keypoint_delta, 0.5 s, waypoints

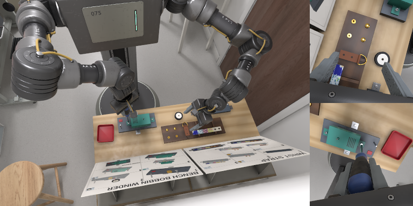R -85 826 361, 0 100 0, -74 0 -67, 29. L 215 907 352, -41 91 -11, -26 0 97, 82. Base. Camera 1002, 5 90 44, 100 -5 0

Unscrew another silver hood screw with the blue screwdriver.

R501500498483499458516500543 L500500500 B500500500
